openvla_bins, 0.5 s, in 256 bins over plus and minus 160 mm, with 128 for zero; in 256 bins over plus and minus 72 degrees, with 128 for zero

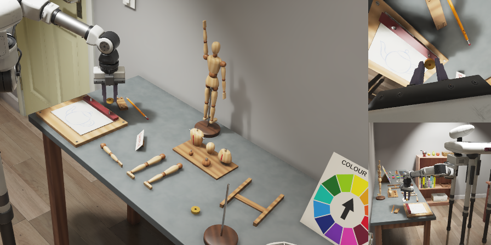R -274 -90 1878, -6 83 55, 99 -3 14, 27. Base. Camera 1056, 6 -84 -54

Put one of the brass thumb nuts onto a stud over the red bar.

127 129 127 128 128 127 1 128 128 128
